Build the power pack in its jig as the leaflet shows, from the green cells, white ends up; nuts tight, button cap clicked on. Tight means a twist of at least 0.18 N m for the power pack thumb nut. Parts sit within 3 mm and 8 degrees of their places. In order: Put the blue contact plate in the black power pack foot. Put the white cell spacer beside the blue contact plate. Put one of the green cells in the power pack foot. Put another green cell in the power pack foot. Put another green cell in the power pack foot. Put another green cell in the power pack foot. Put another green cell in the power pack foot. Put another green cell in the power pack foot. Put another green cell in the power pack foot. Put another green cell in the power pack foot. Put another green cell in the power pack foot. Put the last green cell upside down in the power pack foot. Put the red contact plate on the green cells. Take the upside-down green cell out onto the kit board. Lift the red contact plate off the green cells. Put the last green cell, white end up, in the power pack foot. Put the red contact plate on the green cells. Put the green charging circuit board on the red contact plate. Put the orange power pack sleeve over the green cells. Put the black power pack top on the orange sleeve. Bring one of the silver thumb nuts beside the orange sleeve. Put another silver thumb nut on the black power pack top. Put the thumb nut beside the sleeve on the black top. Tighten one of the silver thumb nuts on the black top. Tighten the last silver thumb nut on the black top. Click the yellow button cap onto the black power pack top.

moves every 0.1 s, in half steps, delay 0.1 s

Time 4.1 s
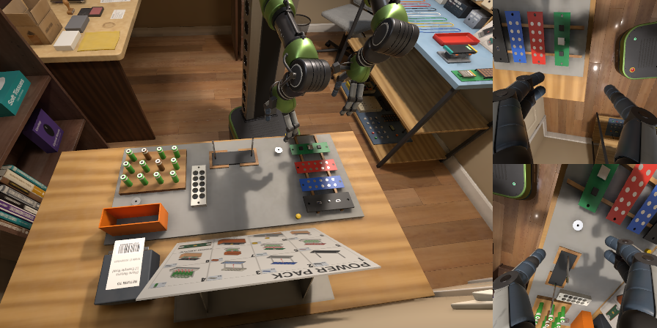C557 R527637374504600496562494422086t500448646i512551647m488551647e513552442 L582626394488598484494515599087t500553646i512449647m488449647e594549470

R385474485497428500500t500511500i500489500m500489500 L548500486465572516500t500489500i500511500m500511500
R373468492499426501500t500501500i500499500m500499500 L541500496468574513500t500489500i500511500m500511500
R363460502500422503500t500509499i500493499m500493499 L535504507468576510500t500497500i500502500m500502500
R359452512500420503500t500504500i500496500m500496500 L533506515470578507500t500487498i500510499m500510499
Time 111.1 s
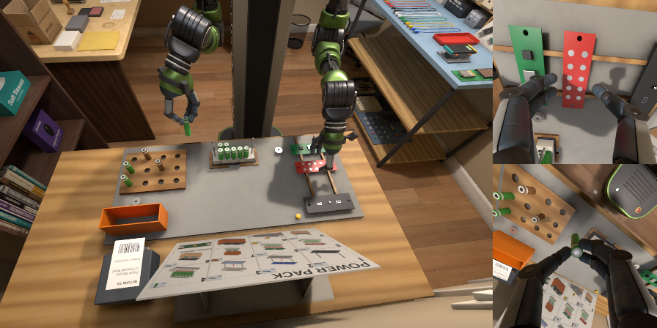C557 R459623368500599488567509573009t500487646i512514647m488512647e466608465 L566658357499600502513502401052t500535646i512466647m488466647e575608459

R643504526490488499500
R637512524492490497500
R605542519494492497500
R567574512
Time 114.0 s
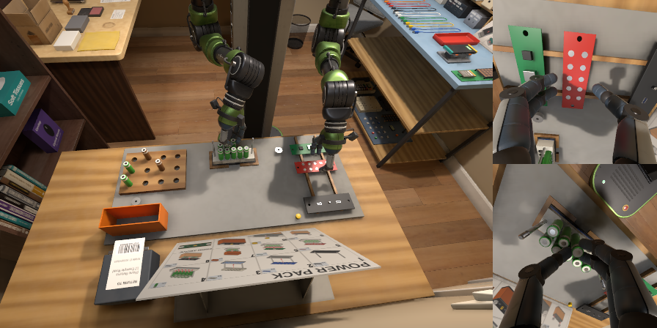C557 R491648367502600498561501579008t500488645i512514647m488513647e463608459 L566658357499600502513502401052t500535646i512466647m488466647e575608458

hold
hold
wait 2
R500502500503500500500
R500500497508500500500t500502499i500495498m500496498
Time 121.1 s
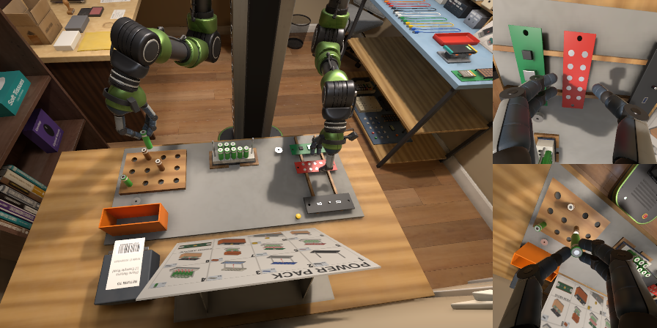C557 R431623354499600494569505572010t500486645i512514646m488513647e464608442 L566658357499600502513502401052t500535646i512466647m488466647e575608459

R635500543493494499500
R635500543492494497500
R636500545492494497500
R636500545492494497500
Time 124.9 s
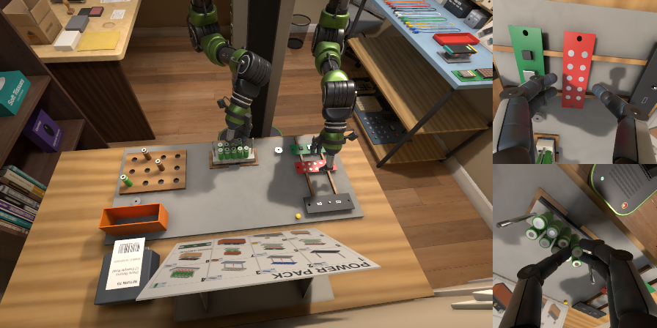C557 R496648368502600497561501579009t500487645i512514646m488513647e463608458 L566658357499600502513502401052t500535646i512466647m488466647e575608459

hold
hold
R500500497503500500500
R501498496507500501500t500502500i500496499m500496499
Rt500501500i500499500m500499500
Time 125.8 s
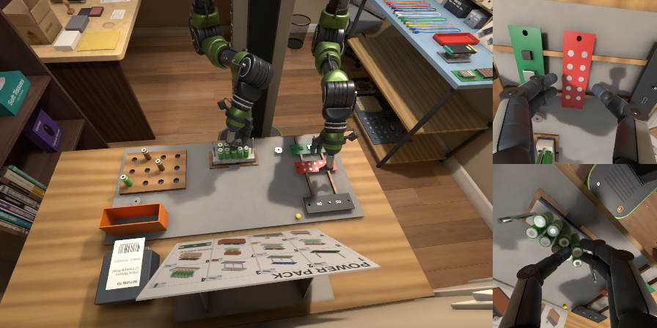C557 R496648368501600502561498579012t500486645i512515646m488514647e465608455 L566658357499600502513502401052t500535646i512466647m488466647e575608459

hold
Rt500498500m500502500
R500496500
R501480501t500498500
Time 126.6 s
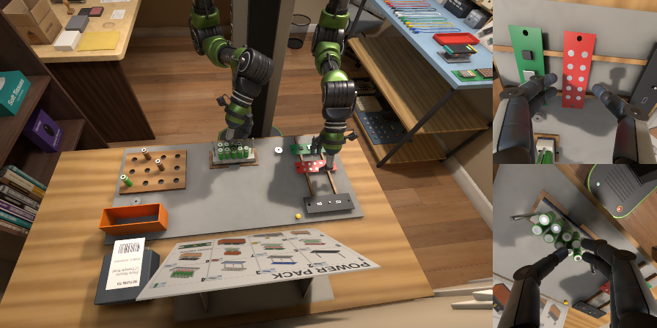C557 R496643367501600501561498579020t500481645i512518646m488518646e466608454 L566658357499600502513502401052t500535646i512466647m488466647e575608459

R394470462
R377490457501502501500
R371496454499504501500
R368498454
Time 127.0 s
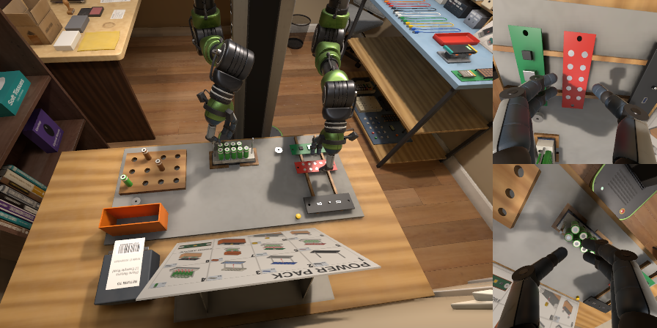C557 R483637363502600502562497579022t500480645i512519646m488519647e467608452 L566658357499600502513502401052t500535646i512466647m488466647e575608459

R368498454497504503500
R368498454
R371500454
R371500454499502501500
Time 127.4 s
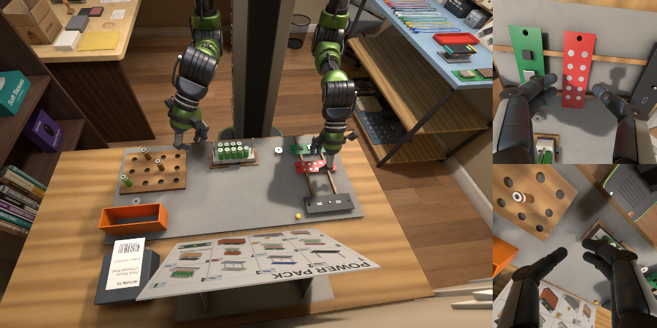C557 R462636354501600502563498577022t500480645i512519646m488519647e467608448 L566658357499600502513502401052t500535646i512466647m488466647e575608459

R371500454499504501500
R368498454
R368498454499504504500
R370498455
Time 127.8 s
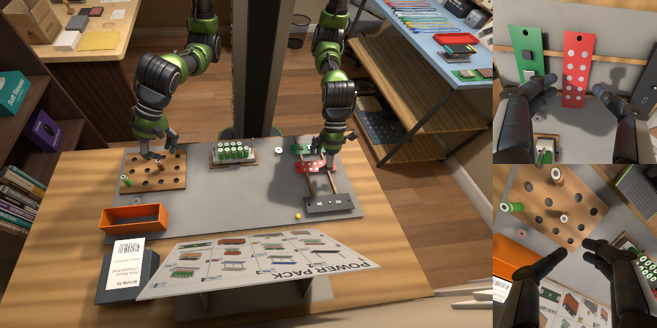C557 R438637345501600501565498576022t500480645i512519646m488519647e464608439 L566658357499600502513502401052t500535646i512466647m488466647e575608459

R373500455
R380516457499502501500
R392534464499504501500
R424550475
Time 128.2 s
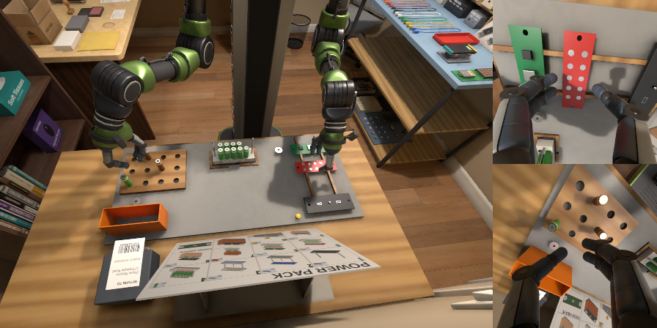C557 R417637337500600501565499576022t500480645i512519646m488519647e458605428 L566658357499600502513502401052t500535646i512466647m488466647e575608459

R458552486
R484540496
R497522500
hold
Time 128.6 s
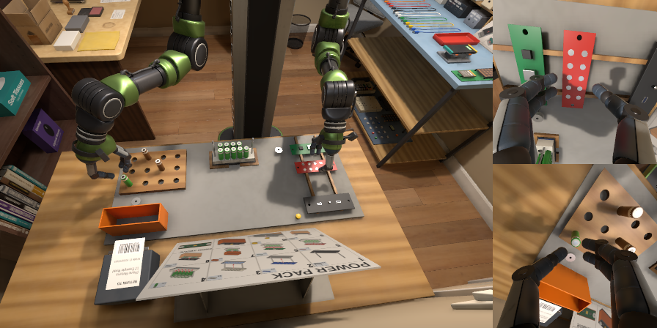C557 R407645334500600501567499575022t500480645i512519646m488519647e454603424 L565658357499600502513502401052t500535646i512466647m488466647e575608459

R503502503
hold
hold
hold
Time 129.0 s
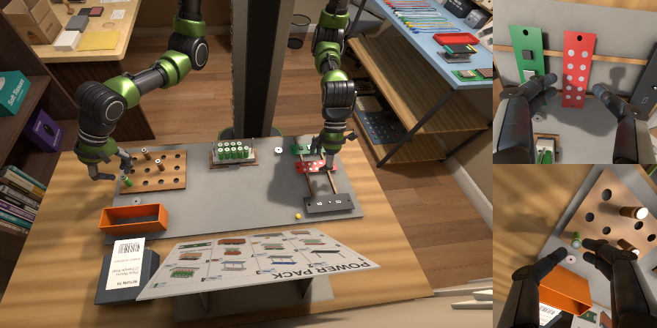C557 R407647334500600501567499575022t500480645i512519646m488519647e454603424 L565658357499600502513502401052t500535646i512466647m488466647e575608459

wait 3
R503498503
hold
hold
R503512503497500500500
R503526503
R501538504497498500500
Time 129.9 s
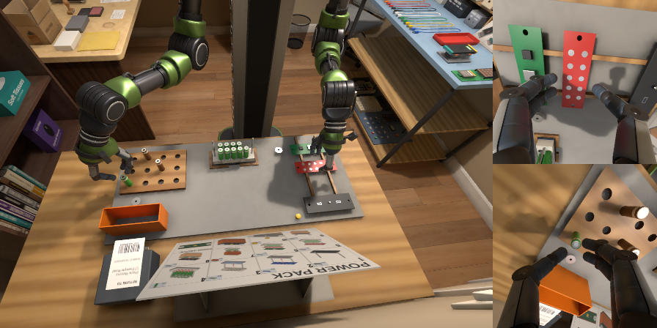C557 R407648334500600500567500575022t500480645i512519646m488519647e454604424 L565658357499600502513502401052t500535646i512466647m488466647e575608459

R501536504
R500526503
hold
hold
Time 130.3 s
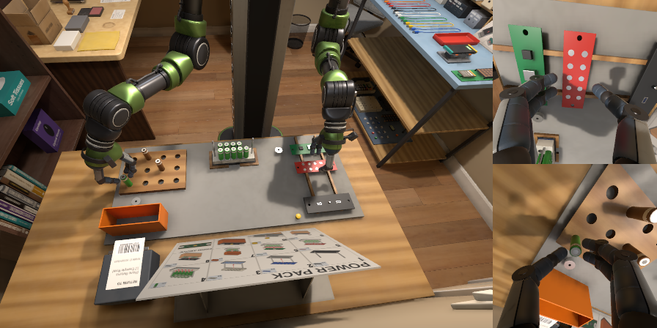C557 R407653334500600500566500575022t500480645i512519646m488519647e455604426 L565658357499600502513502401052t500535646i512466647m488466647e575608459

R501498501t500503500i500496500m500495500
Rt500504500i500495500
Rm500494500
Rt500504500i500495500m500494500
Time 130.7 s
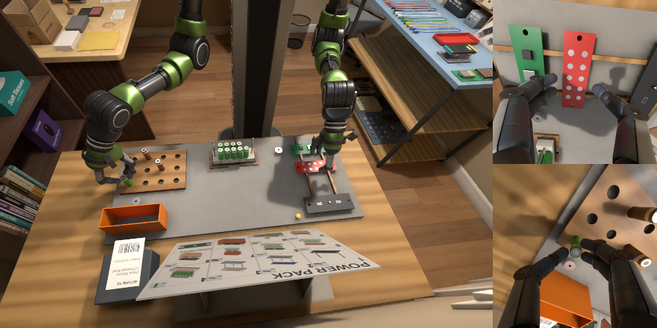C557 R407654334500600500566500575015t500483645i512515647m488515647e455604426 L565658357499600502513502401052t500535646i512466647m488466647e575608459

Rt500504500i500495500
Rt500499500i500499500m500499499
Rt500502499i500498499m500497498
Rt500504498m500496498
R501494501t500505498i500498499
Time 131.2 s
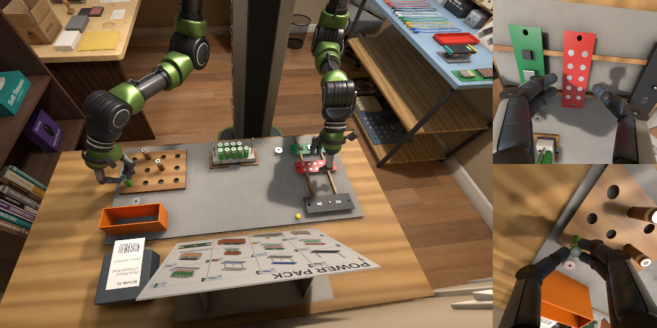C557 R407654334500600500566501575012t500484645i512513647m488512647e455604426 L566658357499600502513502401052t500535646i512466647m488466647e575608459

R501476501i500498499
R501450501i500497499
R500414503
R503382503t500504499
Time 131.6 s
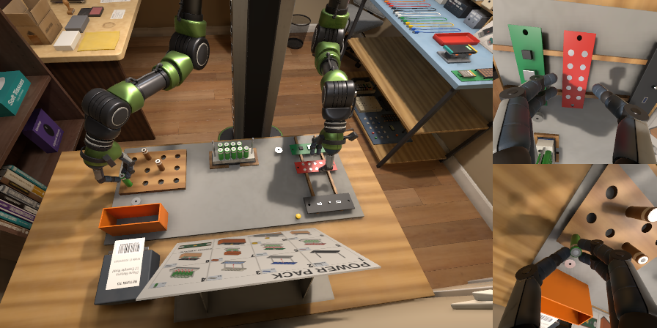C557 R407651334500600500566500575010t500485645i512512646m488512646e455604426 L565658357499600502513502401052t500535646i512466647m488466647e575608459

R514364508
R531366517499498499500
R565396531497496500500
R596430545496494499500
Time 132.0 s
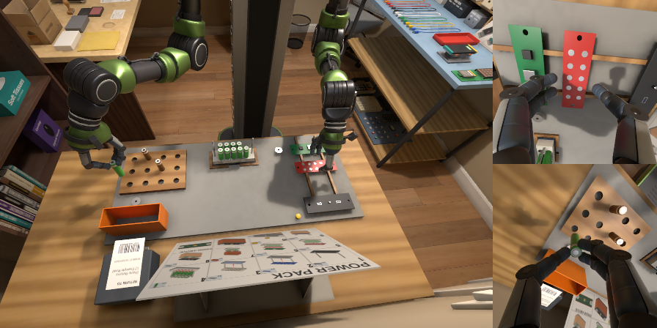C557 R408634334500600499566501575010t500485645i512512646m488512646e454603423 L565658357499600502513502401052t500535646i512466647m488466647e575608459

R623466555494492500500
R633484562493492499500
R637496563493492499500
R637498563493492499500
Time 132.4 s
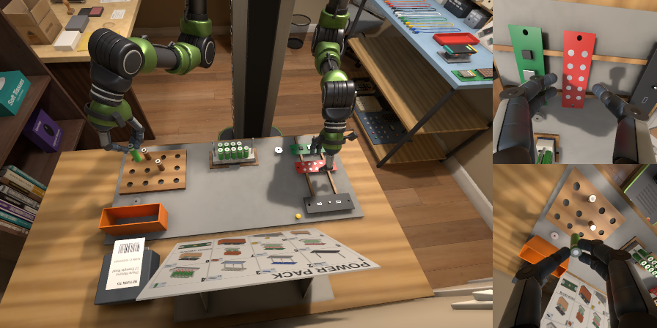C557 R426623342499600495563504578010t500485645i512512646m488512646e461606432 L566658357499600502513502401052t500535646i512466647m488466647e575608459

R636500562493490499500
R636500562493490499500
R636500562493490499500
R639500562493492499500
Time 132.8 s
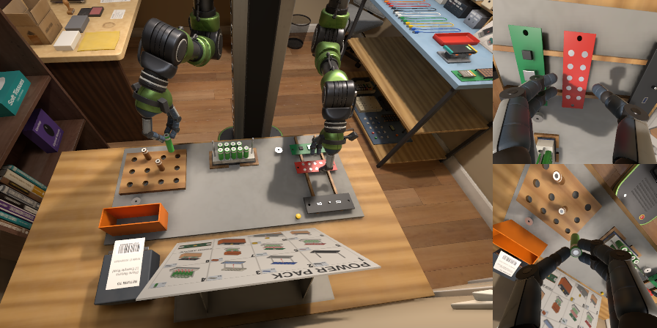C557 R445622351500600491560507580010t500485645i512512646m488512646e466608447 L566658357499600502513502401052t500535646i512466647m488466647e575608459

R636500562493492499500
R636500562493492499500
R636500562492490497500
R636500562492490497500
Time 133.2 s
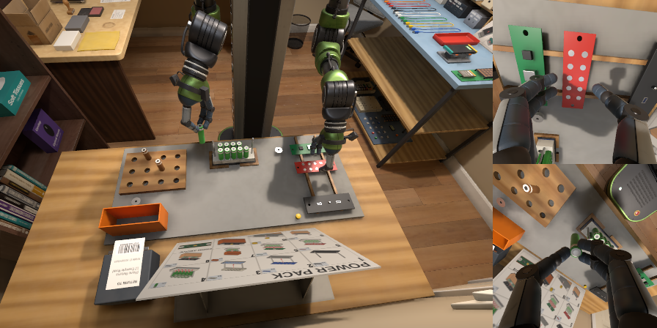C557 R470622362500599487555511583010t500485645i512512646m488512646e465608459 L566658357499600502513502401052t500535646i512466647m488466647e575608459

R636502562492490497500
R630510559494492497500
R602540545496494499500
R567574529499496499500
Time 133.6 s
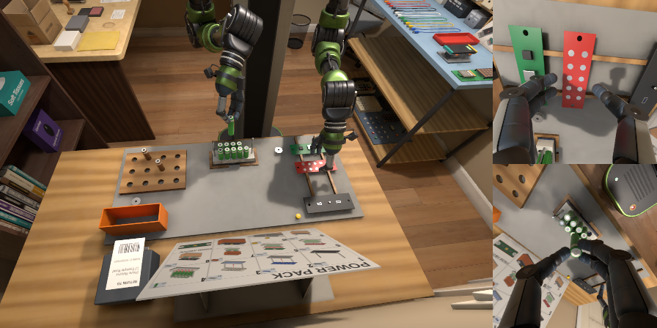C557 R492623371502598481551515585010t500485645i512512646m488512646e460607463 L566658357499600502513502401052t500535646i512466647m488466647e575608459

R534600514
R514606503
R506588491
R503564483
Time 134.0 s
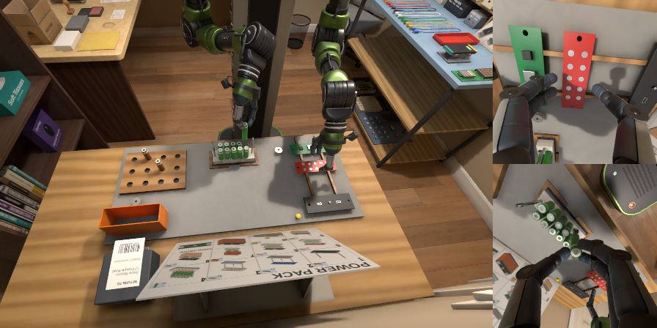C557 R501636375502598481550516585010t500485645i512512646m488512646e456607465 L566658357499600502513502401052t500535646i512466647m488466647e575608459

R503536483
hold
R501506499
hold
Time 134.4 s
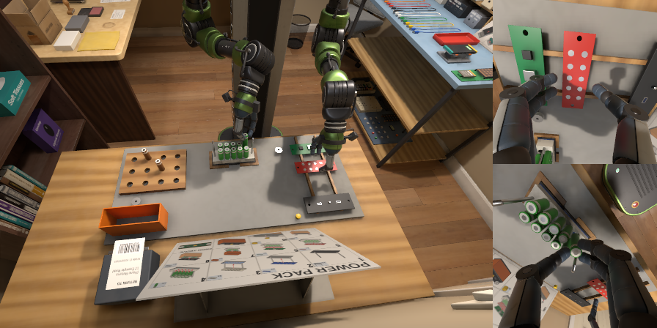C557 R501645372502598481549515586010t500485645i512512646m488512646e456607465 L566658357499600502513502401052t500535646i512466647m488466647e575608459

hold
hold
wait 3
R499500501
hold
